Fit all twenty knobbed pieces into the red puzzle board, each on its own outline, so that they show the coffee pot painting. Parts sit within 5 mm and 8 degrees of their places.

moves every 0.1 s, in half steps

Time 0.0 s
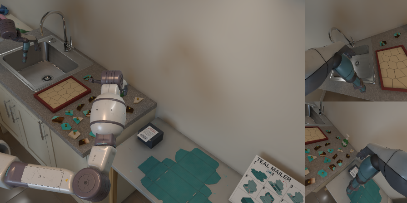C542 R478763540500600501532499595119t521486652i530630654m506630655e464758412 L342777644499600500468500405119t522514652i530370654m506370654e232772597

hold
R500494500 L500494500e504506501
R500482498e498482498 L500482500e518516504
R498466498e497464495 L500464500e526514503
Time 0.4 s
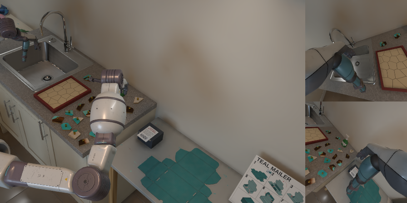C542 R478761539500600501532499595119t521486652i530630654m506630655e463756411 L342774644500600500468500405119t522514652i530370654m506370654e233774597

R498452498e493448493 L498452498502500500500e531504500
R498446498502500500500e491438492 L498444498e529492498
R498448498e493440493 L498448498e527486497
R500450500e495442495 L500450498e523478497
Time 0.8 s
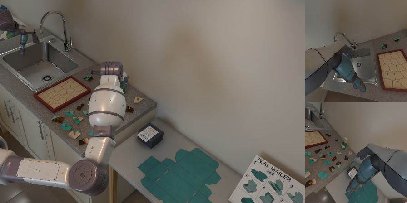C542 R477749539500600502532498595119t521486652i530630654m506630655e462744410 L342762643500600501468501405119t522514652i530370654m506370654e239773597

R502456500e495446495 L500456500e517476495
R502462500e495450495 L502462500e515476495
R500462500500500498500e495452493 L500462500e514478493
R498460500e495448493 L500460500e514476493
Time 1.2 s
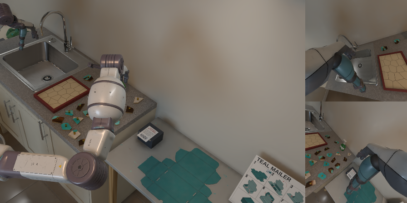C542 R477741539501600502532498595119t521486652i530630654m506630655e461733409 L342753643500600501468501405119t522514652i530370654m506370654e243768596

R498458500e495446493 L500460500e516476491
R500460500e495444495 L500462500e518480490
R502466502e495444495 L502468502e519484488
R502482502500500502500e497452495 Le517494485
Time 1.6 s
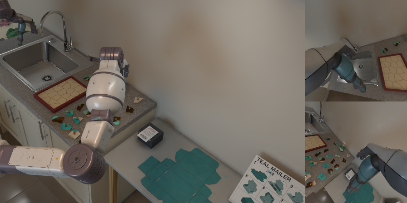C542 R477733539501600501532498595119t521486652i530630654m506630655e460721408 L342745643500600501468501405119t522514652i530370654m506370654e246763593

R503500505498500502500e500476498 L501504504498500502500e517512489
Re502494502 Le513514497
R502506502 L502508502
hold
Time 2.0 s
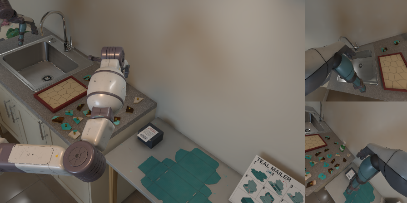C542 R478734540500600500532500595119t521486652i530630654m506630655e460718408 L342747644499600500468499405119t522514652i530370654m506370654e249765592

hold
B500500499
B500497493
B502490482
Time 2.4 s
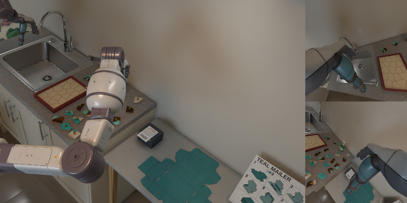C542 R479733537501600500533500594119t521486652i530630654m506630655e460718407 L345747643500600500467500406119t522514652i530370654m506370654e250765592

B503483468
R511504496 B504477455
B504471445
B504467438
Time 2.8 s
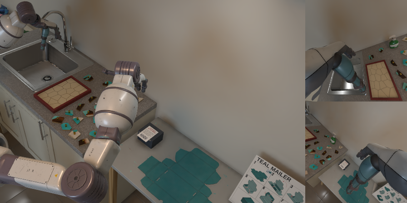C542 R501734509500600500546500589119t521486652i530630654m506630655e463718385 L383747632499600500454500411119t522514652i530370654m506370654e277765595

B504465433
B504465431
B504465432
B504467437
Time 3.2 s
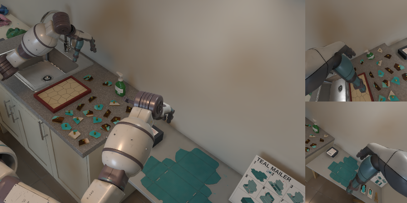C542 R525734463500600501562499578119t521486652i530630654m506630655e463718349 L433747607499600500437499422119t522514652i530370654m506370654e323765591

B504471444
B503476453
B503481463
B502488476
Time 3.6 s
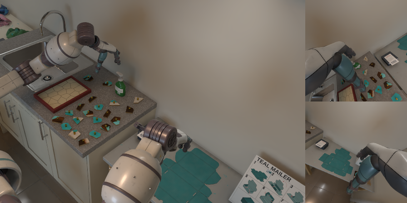C542 R536734430500600501572499570119t521486652i530630654m506630655e459718324 L464746585499600501428500431119t522514652i530370654m506370654e354765583

hold
hold
hold
hold
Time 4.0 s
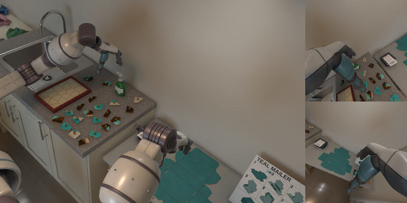C542 R535733430501600500572499569119t521486652i530630654m506630655e458718321 L464747585499600500427500431119t522514652i530370654m506370654e358765582

hold
hold
hold
hold
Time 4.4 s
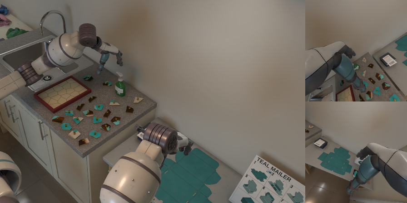C542 R536734429500600500572499569119t521486652i530630654m506630655e458718321 L465747584499600501427500431119t522514652i530370654m506370654e358765582

hold
hold
R500500500 Li499500500m500508500
Li496500500m500539493
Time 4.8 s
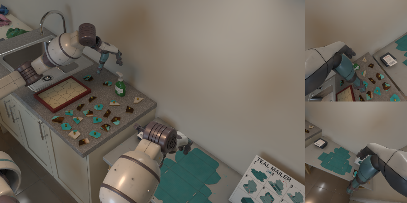C542 R535733430501600500572499569119t521486652i530630654m506630655e458718321 L464747585499600500427500431119t522514652i529370654m506376654e358765582

Li494500499m501567467
Li493500499m502561446
Li497499500m499534453
Lm500508474
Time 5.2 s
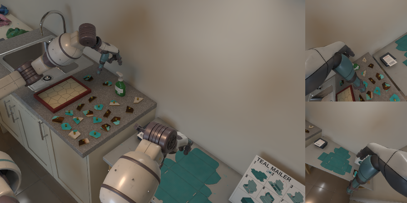C542 R535733429500600500572499569119t521486652i530630654m506630655e458718321 L464747584499600500427500431086t522514652i523370653m507445601e358765582

Li499500500m501502489
Lm501501494
Lt500498500i499502500
L498504502500504500500t500495501i499505501e489498506
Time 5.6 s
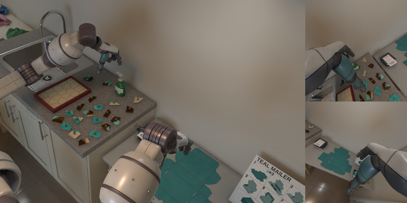C542 R535733429500600500572499569119t521486652i530630654m506630655e458718321 L464747584499600500427500431082t522512652i522373653m508446593e358765582

L493508503500508500500t500492501i499508501e477494512
L487512505500516500500t500491501i500509501e466494517
L482516509500524500500t500490501i500510501e459506518
L475528511498532500500t500490500i500510500e454524517
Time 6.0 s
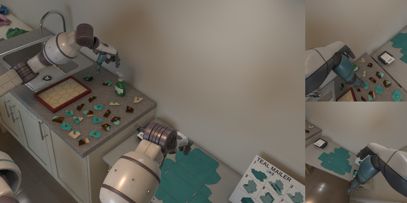C542 R535733429500600500572499569119t521486652i530630654m506630655e458718321 L462750586499600501418500442065t522501654i522384655m508446593e351764585

L470536514498540500500t500489500i500511500
L466542517498550500500t500489500i500511500
L461548519498556498500t500489500i500511500
L457552520498558498500t500490500i500511500
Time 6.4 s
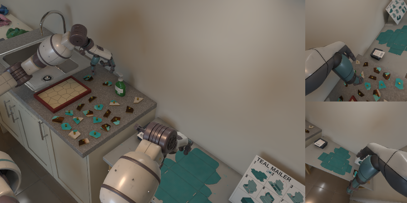C542 R536734429500600501572499569119t521486652i530630654m506630655e458718321 L454759589500600501403500475044t522487653i522399655m508446593e340773589

L457552520500558500500t500491500i500511500
L457552520500558500500t499491500i500510500
L459554518498558500500t500491500i501510500
L459556520498560502500t500491500i501511500
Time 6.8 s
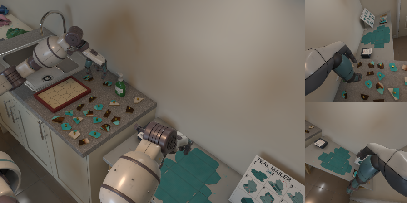C542 R535733429500600501572499569119t521486652i530630654m506630655e458718321 L446770593501600501402500517027t521476653i522411655m508446593e331781590

L459558520498560502500t500490500i501511500
L459560520498558502500t500490500i501507500
L459562520500558502500t500489500i500505500
L459562518500558502500t500498499
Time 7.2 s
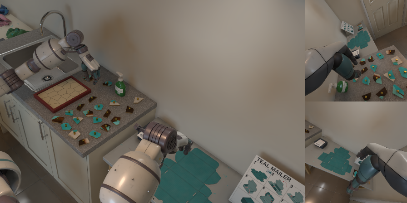C542 R535733429500600500572499569119t521486652i530630654m506630655e458718321 L437782597501600501418500557010t521464654i523421655m508446593e327787589

L458564518500558502500t501490497i502513497m500500497
L458566518500558502500t500498500i500502500m500499500e496508499
L459568518500558502500t500498500i500502500e488488508
L461568519500556502500t500492498i501507498m500500498e483470513
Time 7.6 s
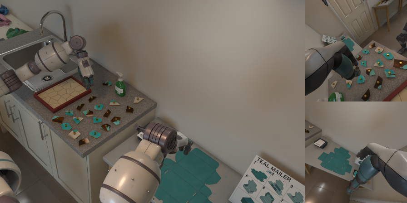C542 R535733429500600500572499569119t521486652i530630654m506630655e458718321 L429796601501600500448500586005t522461653i524426654m508445592e324788589

L461570519500554502500t500500501i500497501m500500501e483466513
L464572517500552502500i499495501e487468512
L466572515500550502500e492472509
L468572516500546502500e496472507
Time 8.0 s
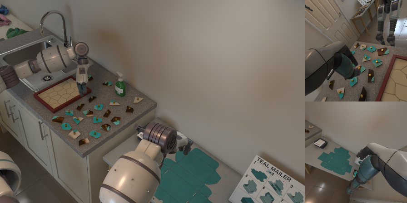C542 R535733429500600500572499569119t521486652i530630654m506630655e458718321 L421811605501600500483500599006t522461654i524423655m508445593e321782592

L470572514500542502500e497472505
L475568511502536500500e499482504
L480560508502528500500e502498500
L487550505500520500500e505510497
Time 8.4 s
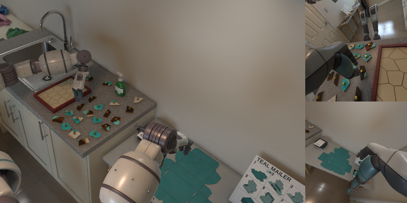C542 R535733429500600500572499569119t521486652i530630654m506630655e458718321 L416825607500600500507500600006t522461654i523423655m508445593e321778592

L491542504500514502500e504502499
L495530503502508500500e502492502
L496522501502506500500e500490502
L496516499e500496500
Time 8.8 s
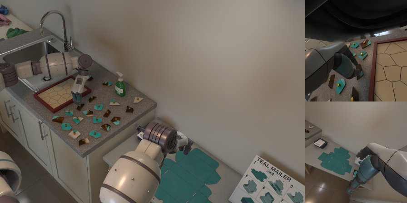C542 R535733429500600500572499569119t521486652i530630654m506630655e458718321 L415831608500600500514500599006t522461654i523423655m508445593e321778592

L498512500
hold
L502504500
hold
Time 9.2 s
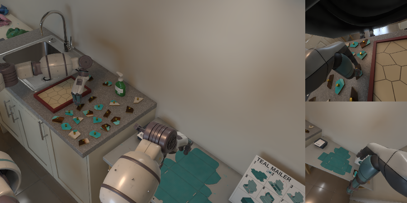C542 R535733429500600500572499569119t521486652i530630654m506630655e458718321 L415833608500600500514500599006t522461654i523423655m508445593e321778592

hold
hold
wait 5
Le499490504
Le496472507
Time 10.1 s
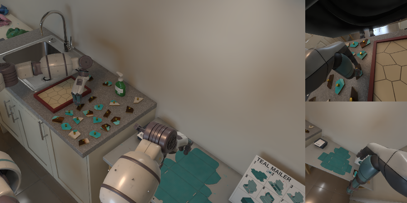C542 R535733429500600500572499569119t521486652i530630654m506630655e458718321 L415833608500600500514500599006t522461654i523423655m508445593e322778593

Le498458510
Le498452508
Le501452506
Le501452506
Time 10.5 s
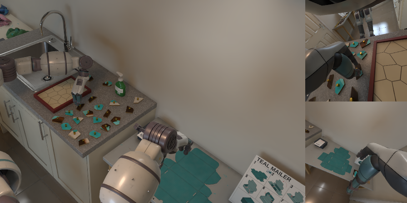C542 R535733429501600500572499569119t521486652i530630654m506630655e458718321 L415833608500600500514500599006t522461654i523423655m508445593e321768594

Le503454505
Le505454503
Le508452502
L500500498e510456502
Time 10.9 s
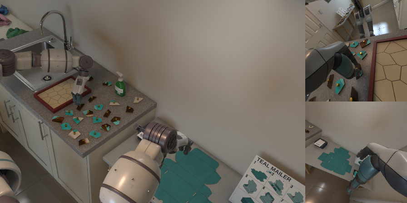C542 R535733429500600500572499569119t521486652i530630654m506630655e458717321 L415833608500600500514500599006t522461654i523423655m508445593e322758595

Le508460500
L500500500
hold
hold
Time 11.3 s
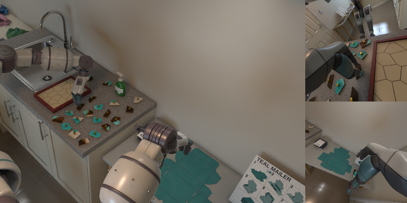C542 R535733429500600500572499569119t521486652i530630654m506630655e458717321 L415833608500600500513500599006t522461654i523423655m508445593e324753595

hold
hold
hold
L504500499500502500500
L509502498
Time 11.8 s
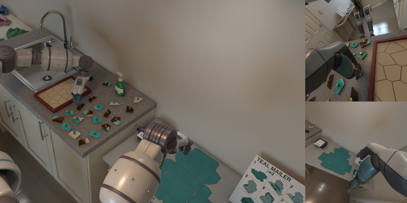C542 R535733429500600500572499569119t521486652i530630654m506630655e458717321 L415833608500600500514500599006t522461654i523423655m508445593e324754595

L513502497500502500500
L511504496
L509504498
L504508499
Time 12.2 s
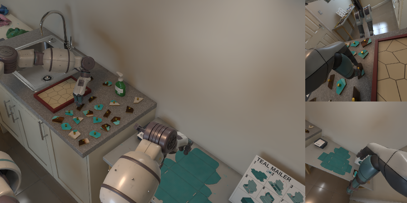C542 R536733429500600500572499569119t521486652i530630654m506630655e458717321 L417833607500600500515500599006t522461654i523423655m508445593e326754594

L502510500
L500512500e506500501
L500512500e506500501
L500510500e504502501
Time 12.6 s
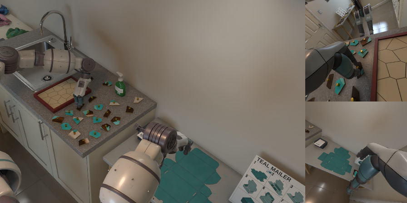C542 R535734429500600500572499569119t521486652i530630654m506630655e458718321 L418836607500600500515500599006t522461654i523423655m508445593e327755594

L500508500
L500508500
L500506500
L500506500
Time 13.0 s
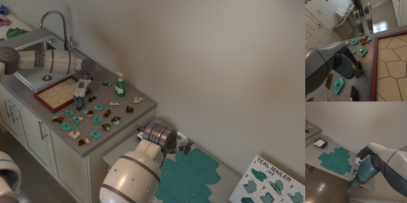C542 R535733429500600500572499569119t521486652i530630654m506630655e458718321 L418837607500600500515500599006t522461654i523423655m508445593e327756594

L500506500
L500500500
Lt500500499
hold
hold
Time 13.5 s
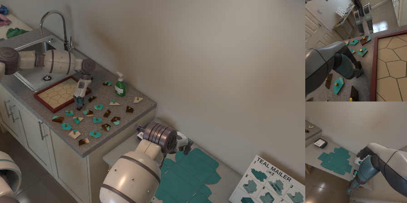C542 R535733429500600500572499569119t521486652i530630654m506630655e458718321 L418837607500600500515500599006t522461653i523423655m508445593e327756594

hold
hold
L500502498500502502500
L500502498502502502500t500497500i501504500
hold
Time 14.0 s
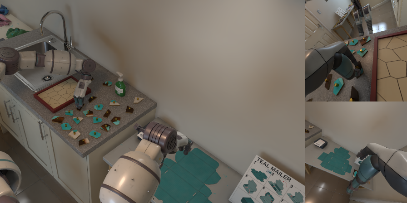C542 R535733429500600500572499569119t521486652i530630654m506630655e458718321 L418837607499600501516499599004t522460653i524425655m508445593e328756594

Lt500497500i501504500
Lt499497500i500505500
Li500505500
Lt500502500i501506500
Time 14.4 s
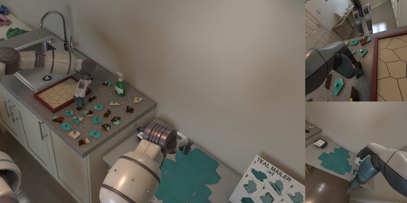C542 R535733429500600500572499569119t521486652i530630654m506630655e458718321 L418837607499600501516499599001t521458653i524428656m508445593e328756594

Lt501498500i501503499m500500499
Lt501497499m500500496
Lt500494499i500503499
L500494500i500504499m500500496
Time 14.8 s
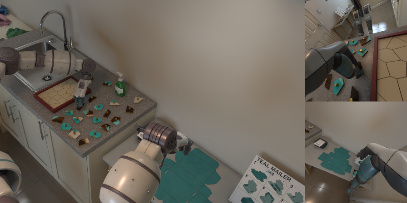C542 R535733429500600500572499569119t521486652i530630654m506630655e458718321 L418837607499600501516499599000t521458653i524429655m508445589e328756594

L500484500m500500496
L497464504500494500500
L494448509500486500500
L483444523500466500500e453474509
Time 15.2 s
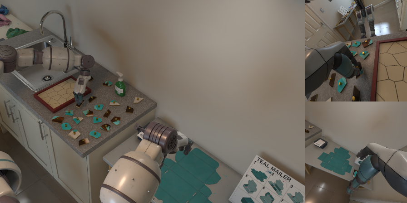C542 R536733429500600500572499569119t521486652i530630654m506630655e458718321 L417829608499600501508499600000t521457653i524429655m508445586e325753595

L474454536500444500500e431476510
L466474544498434500500e414486509
L466488546498432498500e411494506
L464500546500432498500e407496503
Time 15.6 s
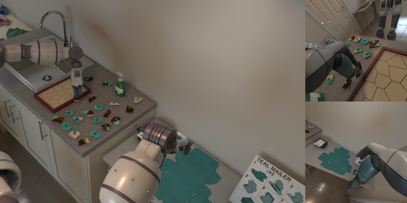C542 R535733429500600500572499569119t521486652i530630654m506630655e458718321 L410825617498600500462499593000t521457653i524429655m508445586e310750597

L468498545500430498500e410496502
L467502542500432498500e411498498
L466502544500432498500e413496494
L466498546500432498500e416490491
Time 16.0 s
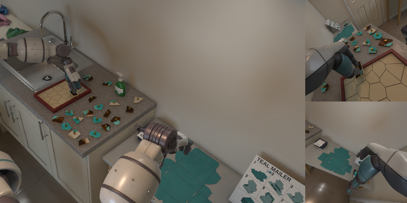C542 R535733429500600501572499569119t521486652i530630654m506630655e458718321 L404824626498600500423499564000t521457653i524429655m508445586e292748596

L466500544500430498500e420492490
L466500544500430498500e421486486
L466500544500432498500
L466500544500432498500
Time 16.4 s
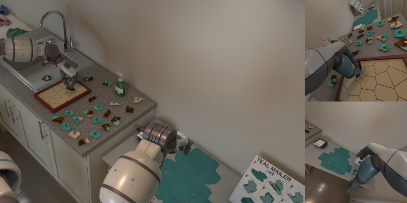C542 R535733429500600500572499569119t521486652i530630654m506630655e458718321 L397824635499600499402499519000t521457653i524429655m508445586e277746594

L467500542502432498500
L469500543502432498500e450472484
L469500543502432498500e464466486
L469500543502434500500e470474488
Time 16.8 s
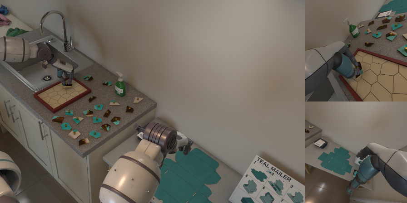C542 R535733429500600500572499569119t521486652i530630654m506630655e458718321 L390824644500600499405499470000t521457653i524429655m508445586e267741591

L469500541502434500500e473496490
L469502543502434500500e475520493
L466504544502434500500
L470508539502440500500
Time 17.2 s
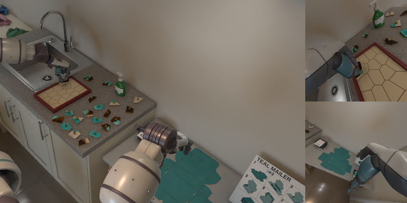C542 R535733429500600500572499569119t521486652i530630654m506630655e458718321 L384825653500600499429499430000t521457653i524429655m508445586e263742590

L477512532502450500500
L485518521502466500500t502496499m500500499
L491522512502480502500
L497520505
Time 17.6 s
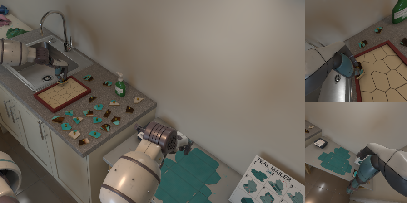C542 R536733429500600500572499569119t521486652i530630654m506630655e458718321 L381828657501600499446500416000t522457653i524429655m509445585e263743590

L500512502
hold
hold
hold
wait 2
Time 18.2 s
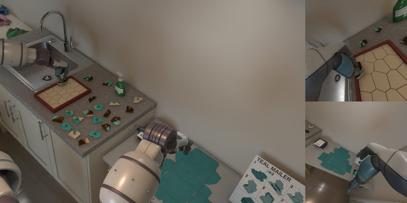C542 R535733429500600500572499569119t521486652i530630654m506630655e458718321 L381829657500600500446500416000t522457653i524429655m509445585e264744590

L498500502
L496502501500498498500
L496502501503496496500
L496502501503496495500
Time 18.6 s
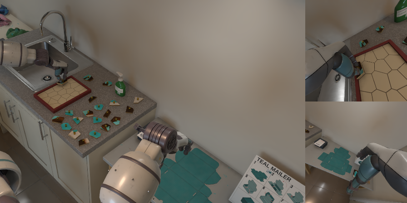C542 R535733429500600500572499569119t521486652i530630654m506630655e458718321 L380830658502600501447502415000t522457653i524429655m509445585e263744590

L498502502
L498506500
L500508500
L500510500
